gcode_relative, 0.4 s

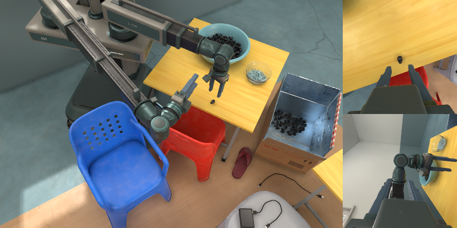R 355 570 877, -96 29 0, 0 1 -100, 38. L 192 654 639, 0 0 -100, 52 85 0, 40. Camera 1040 642 1693, -54 -12 -84, -25 97 2

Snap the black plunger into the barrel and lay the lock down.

M2
